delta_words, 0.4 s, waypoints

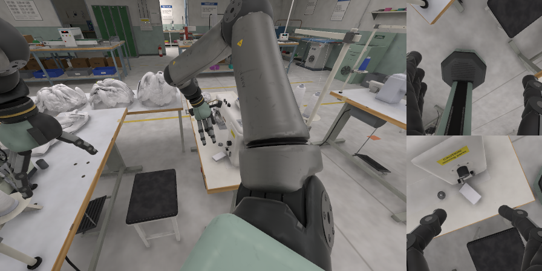R 44 413 606, 44 90 6, -14 14 -98, 69, tips 0 -47 145, 23 102 129, 0 40 146, -23 102 129. L -362 301 267, 0 100 0, 57 0 82, 126, tips 0 76 145, 23 -74 147, 0 -74 147, -23 -74 147. Camera 1406, 0 60 80, 100 0 0

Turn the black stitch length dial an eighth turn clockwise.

R right 33 down 35 away 17 tipnear 4 ccw 9 tipright 10 close 4t500503500i500501500m500498500r500501500 L right 0 tipaway 0
